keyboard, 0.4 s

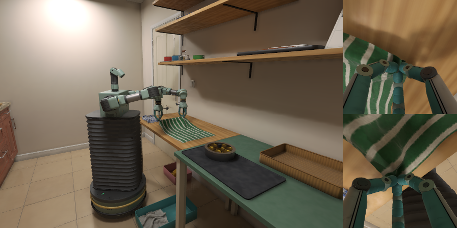R -123 460 1660, 0 100 0, -69 0 -73, 3, tips 0 -13 142, 7 -1 145, -8 -2 145. L 125 460 1799, 1 100 0, 23 0 97, 3, tips 0 6 146, 10 -6 141, -7 -8 146. Base. Camera 546, 0 24 97, 100 -1 0

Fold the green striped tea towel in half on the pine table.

R> a15 r32 w21 z14 L> a16 r32 w23 l2 z12
